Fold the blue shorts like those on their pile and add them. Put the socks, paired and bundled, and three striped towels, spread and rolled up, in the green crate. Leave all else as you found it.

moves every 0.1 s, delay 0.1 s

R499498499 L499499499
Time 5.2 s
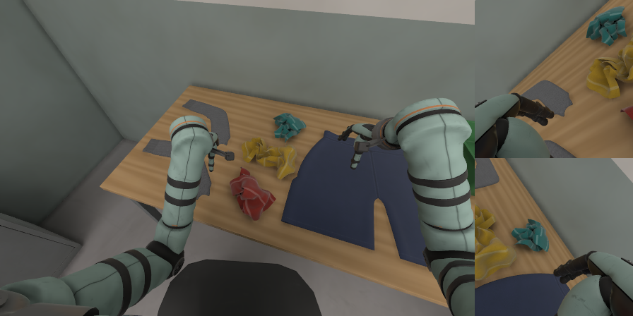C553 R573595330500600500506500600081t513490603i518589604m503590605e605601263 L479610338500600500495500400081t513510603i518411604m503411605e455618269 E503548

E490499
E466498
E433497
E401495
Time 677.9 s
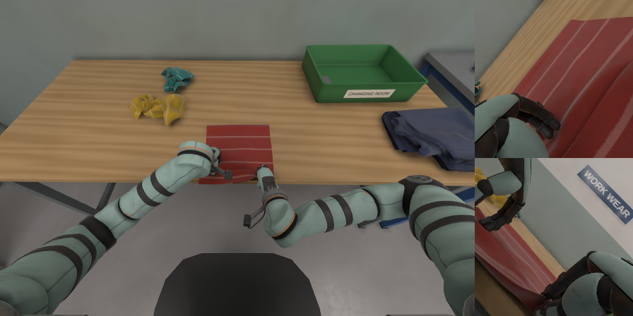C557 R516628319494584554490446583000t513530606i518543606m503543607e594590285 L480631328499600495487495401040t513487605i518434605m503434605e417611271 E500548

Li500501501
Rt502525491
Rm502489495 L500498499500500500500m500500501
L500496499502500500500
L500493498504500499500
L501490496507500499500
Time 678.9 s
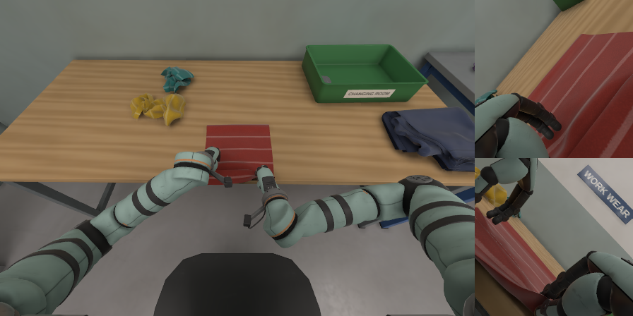C557 R516628319494584554490446583000t513531606i520543606m502543608e594590285 L480626326502599511488511401040t512487605i518435605m503434606e414612267 E500548

L500498484511500499500
L500498483511500499500
L500499484511500498500
L499501486512500498500e486498490
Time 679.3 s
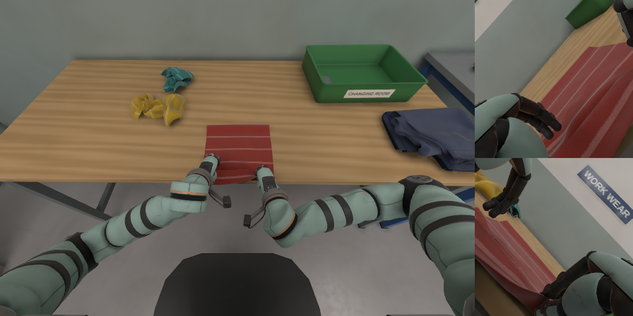C557 R516628319494584554490446583000t513531606i520543606m502543608e594590285 L481625320503596529489529405040t512487605i518435605m503434605e410613260 E500548

L499504490514500499500
L500508493513500499500
L500511495510500498500
L500510497507501499500
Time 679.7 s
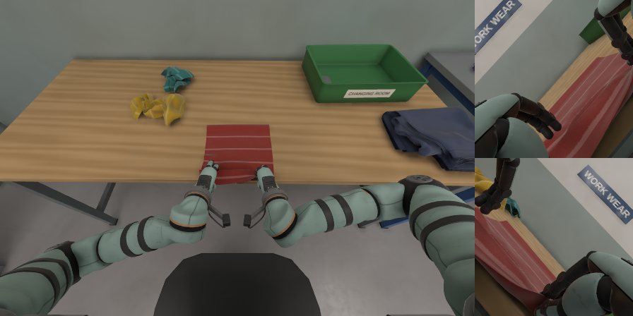C557 R516628319494584554490446583000t513531606i520543606m502543608e594590285 L481627316505588547490547413040t512487605i518435605m503434605e405613256 E500548

L500507498505501499500
L500503499
L500500499
L500499499
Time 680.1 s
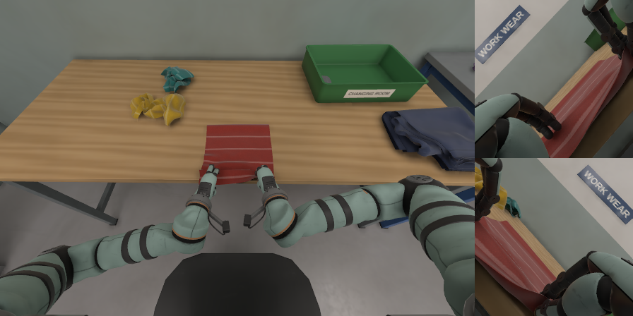C557 R516628319494584554490446583000t513531606i520543606m502543608e594590285 L481631316507584554490554417040t512487605i518435605m503434605e403612254 E500548

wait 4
L499498500
hold
L500499500
hold
hold
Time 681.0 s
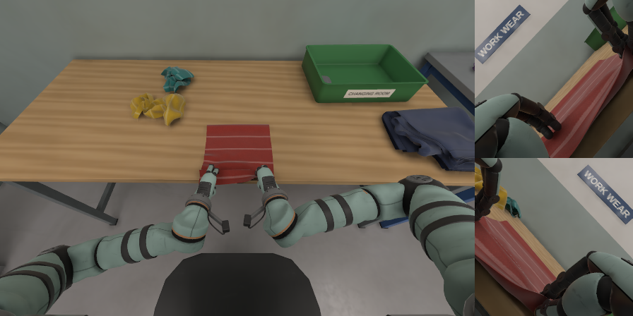C557 R516628319494584554490446583000t513531606i520543606m502543608e594590285 L480631316507584554490554417040t512487605i518435605m503434605e402612254 E500548

L500498502
L501498505
L501498506
L500498505501499501500
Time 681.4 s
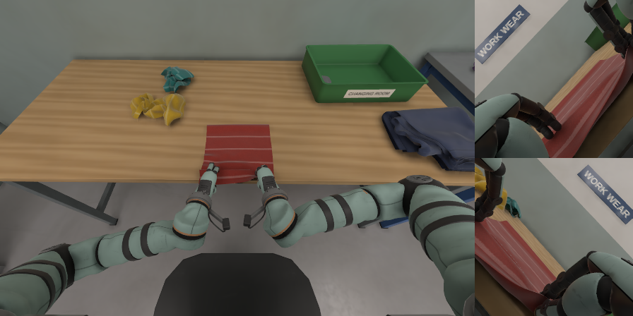C557 R516628319494584554490446583000t513531606i520543606m502543608e594590285 L481631318507584554490554417040t512487605i518435605m503434605e403612255 E500548

L500497505
L501495504
L501493502
L500492501e499496506
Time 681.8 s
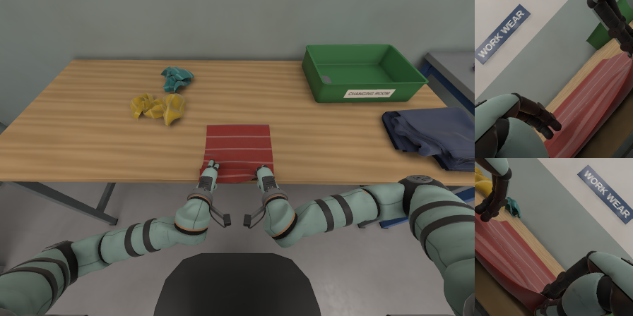C557 R516628319494584554490446583000t513531606i520543606m502543608e594590285 L481629320506584554490555417040t512487605i518435605m503434605e404612256 E500548

L500492502e499496506
L500493502
L500493503
L500494503
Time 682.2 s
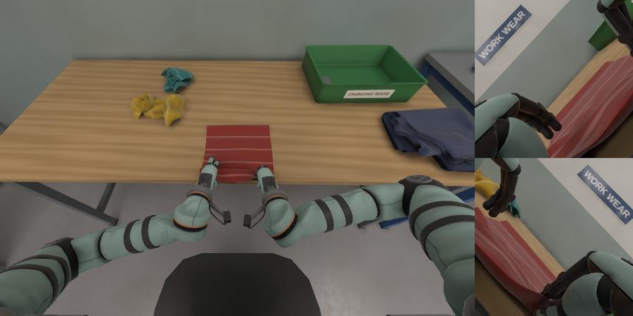C557 R516628319494584554490446583000t513531606i520543606m502543608e594590285 L481627321506584554490555417040t512487605i518435605m503434605e404611258 E500548

L500496502
hold
hold
hold
L500500498t500495500i500505500m500505500
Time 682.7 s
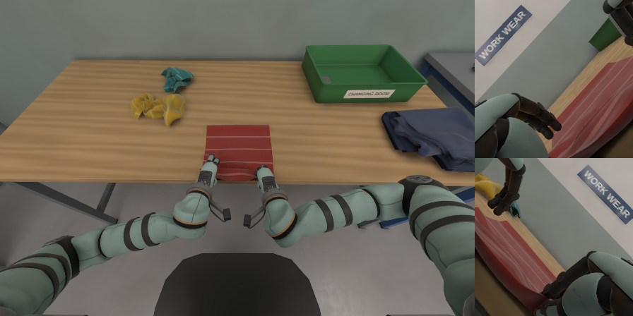C557 R516628319494584554490446583000t513531606i520543606m502543608e594590285 L481626322506584554490555417040t512487605i518435605m503434605e404611259 E500548

L500500497
L499500497t500495500i500505500
L499500497t500495500i500506500m500504500
L500501497t500495500i500505500m500504500
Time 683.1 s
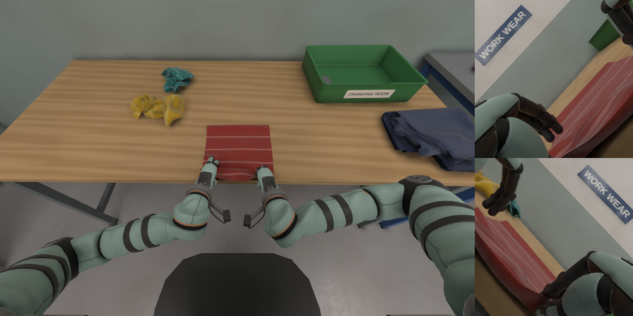C557 R516628319494584554490446583000t513531606i520543606m502543608e594590285 L480627321506584554490555417031t513482605i518440605m503439605e404611258 E500548

L500501497500501500500t500495500i500506500m500504501
L499500497t500495500i500506500m500504501
L499500497t500495500i500506500m500505500
L500500497t500495500i500506500m500506500
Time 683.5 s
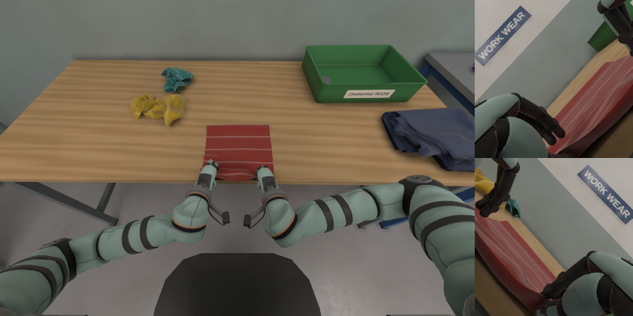C557 R516628319494584554490446583000t513531606i520543606m502543608e594590285 L480627321507584554490555417019t513477605i518447606m503444606e403611257 E500548

L500500497t500495500i500506500m500506500
L499500497t500494500i500506500m500506500
L499500497t500494500i500506500m500506500
L500500497t500494499i500507499m500506499
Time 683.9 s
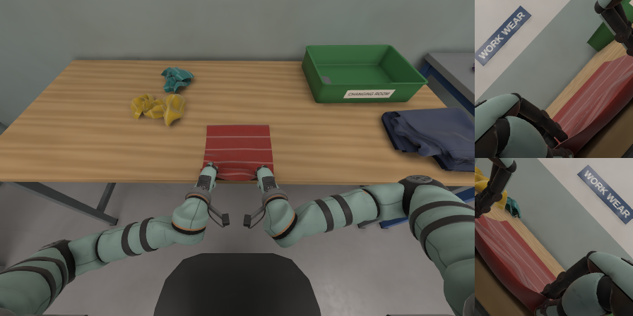C557 R516628319494584554490446583000t513531606i520543606m502543608e594590285 L480628320506584554490555417006t513471605i518454606m503451606e403611257 E500548

L500500497t500494499i500507498m500506499
Lt500494500i499507498m500506500
L500499499t500498499i499502499m500506499
Lm501507499
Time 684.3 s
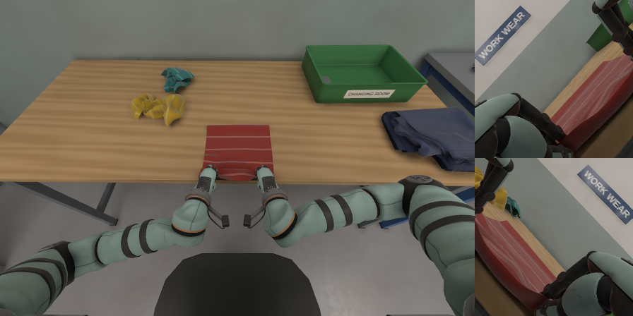C557 R516628319494584554490446583000t513531606i520543606m502543608e594590285 L480628319506584554490555417002t513470606i518456606m503456607e403611256 E500548

Lt500490497i499506498m501504498
Lt501482495i499508497m501505497
Lt502476492i499511495m500506496
Lt502476492i499513495
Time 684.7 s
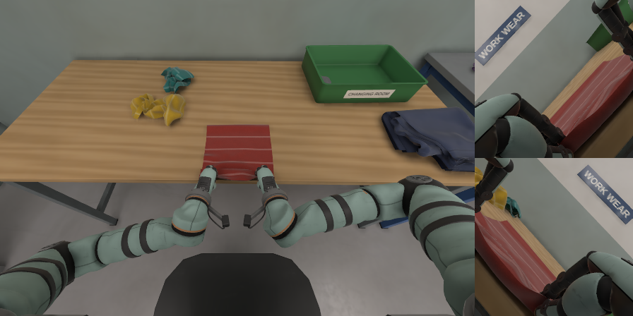C557 R516628319494584554490446583000t513531606i520543606m502543608e594590285 L480628319506584554489555417000t513470606i518457606m504457606e403612256 E500548

hold
hold
hold
R501496499496500500500 L499496499496500500500m502508496
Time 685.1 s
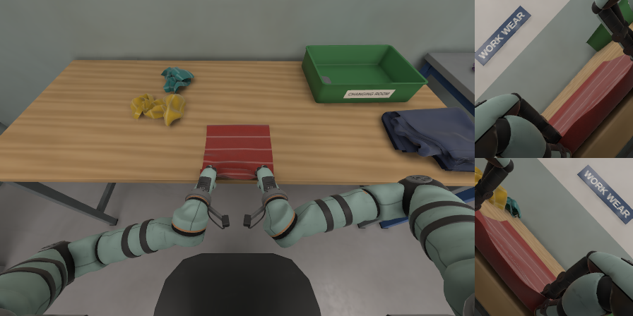C557 R516628319494584554490446583000t513531606i520543606m502543608e594590285 L480628319506584554489555417000t511469606i514456606m502457606e403612256 E500548

R501493499492500499500 L499493499492500500500
R501491500489500499500 L499491500488500501500e505500508
R501491502486500499500 L499491502485500501500e509501511
R501492504484500499500i496486494 L500492503484500501500e512502510
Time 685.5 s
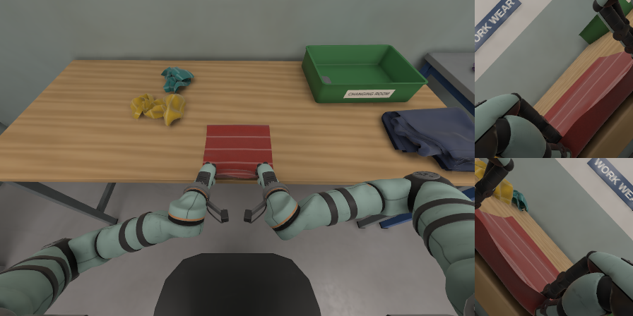C557 R516626319494591542489458590000t513531606i520543606m502543608e595588286 L480626319506591542489542410000t512469606i514457606m503457606e404611258 E500548

R501493505484500499500 L500493505484500501500e514502511
R500493507484499499500 L500493507484500501500e515501513
R500494508484499499500 L499495508484500501500
R500495508484500500500t501526491 L500496508484500501500
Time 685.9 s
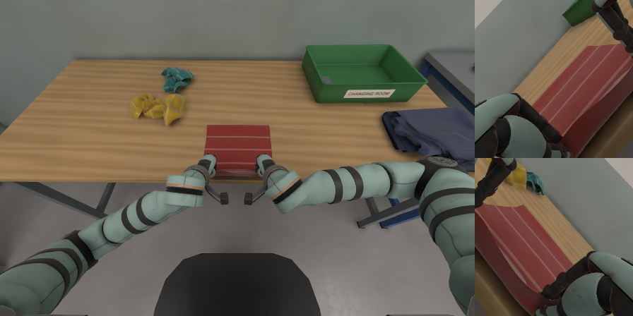C557 R516624321496598519488481597000t513530607i521542605m502543608e596580290 L480624321505598518489519402000t512469606i514457606m503457606e410612262 E500548

R501497508484500500500 L500497507484500501500
R501498508484500499500 L500497507484501501500
R500498508484500499500 L500498508484501501500
R500498508484500499500t501527491 L500499508485500501500e513493518
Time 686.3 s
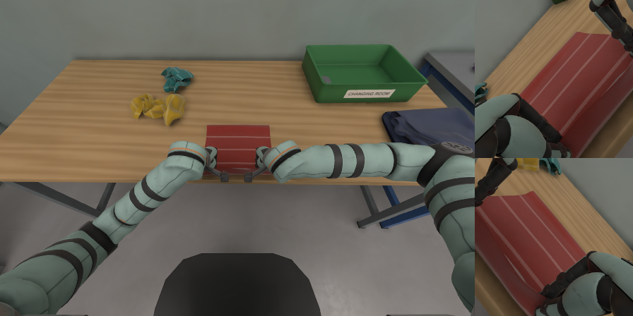C557 R516624324496600494488505599000t513531607i521542605m502543608e595573294 L480624324504600493488494401000t512469606i514457606m503457606e417612268 E500548

R500499508484499499500 L500500508485500501500
R500500508484499499500i495486494 L499500508484500501500
R500500508484500499500 L499500508484500500500
R500500508484500500500 L500500508484500500500
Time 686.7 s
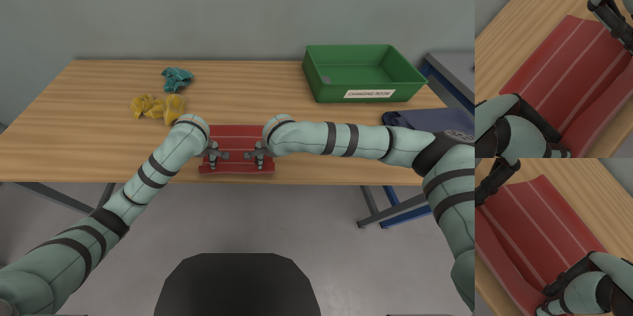C557 R516624326498596473488527595000t513531606i521542606m502543608e593569297 L480624326503596472488473405000t512469606i514457606m503457606e423609275 E500548

R500501508485500500500 L500500507484501501500
R500501508485500499500 L500501507485501501500
R500502507484500499500 L499502507485500500500e503483519
R500504506484500500500 L499503506484500500500e501480520
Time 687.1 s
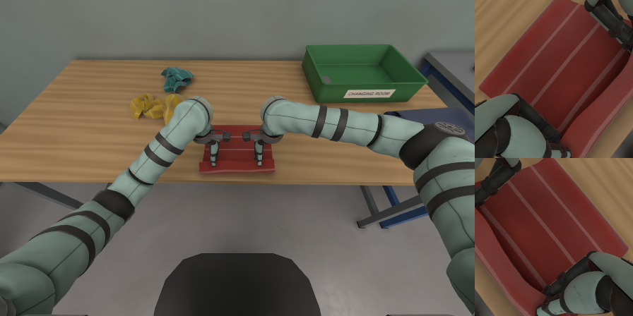C557 R516625330499585447488552584000t513531606i520542606m502544608e588567300 L480625330501585447487448416000t512468606i514457606m503457606e426603284 E500548

R500505506485500500500 L499504506484500500500
R500505507485500500500 L500505506485500500500
R501505506485499500500 L500505506486500500500
R501504504488500500500 L500504504489500500500
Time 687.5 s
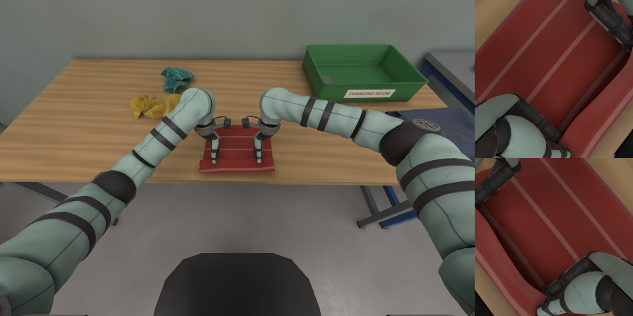C557 R516627332499569428488571569000t513531606i520542606m502544608e580568303 L480627332501569428487429431000t512468606i514457606m503457606e428595291 E500548

R500503502492500500500 L500502502492500500500
hold
hold
hold
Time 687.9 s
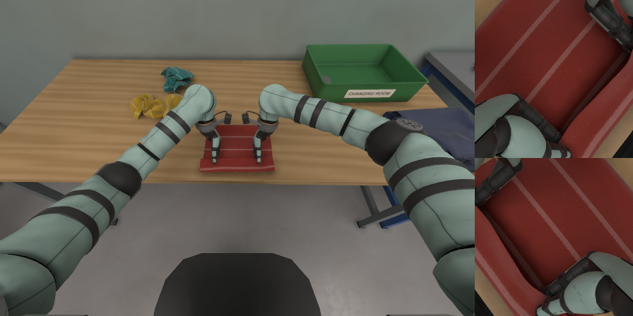C557 R516628333499561421487578561000t513531606i520542606m502544608e575569304 L480628333501561421487422439000t512468606i514457606m503457606e432591294 E500548

hold
R500497498508500500500 L499498498508500500500
R500496497516500499500t501516495i497494497m501496496 L499496497516500501500t502488495i503506498m500500498
R500496497518500499500t500496499i499509501m501511498 L499495497518500501500t501505499i503492501m500487500
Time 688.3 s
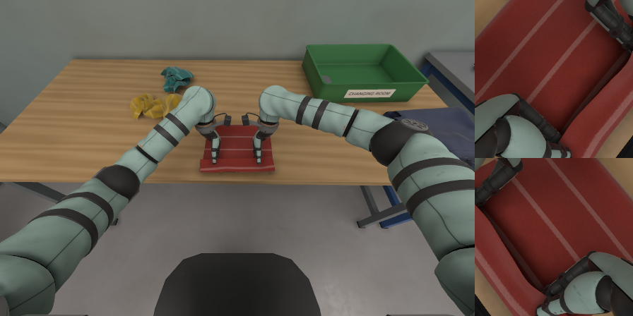C557 R516628333499568427488573568000t513531606i520542606m502544608e576568303 L480628333501568427487427433000t512468606i514457606m503457606e431593293 E500548

R500496499518500500500t500487499i500521500m501518498 L499496498518500501500t500517499i502480501m500480499e496516486
R500496501517500500500t500480498i500524500m501520498 L500497500517500500500t499520499i502478499m500482499
R499497501516500500500t500482498i499519498m501515499 L501497501516500500500m500487499
R499498501515500499500t500490499i499509498m500507499 L501498501515500501500t500507500i501493499
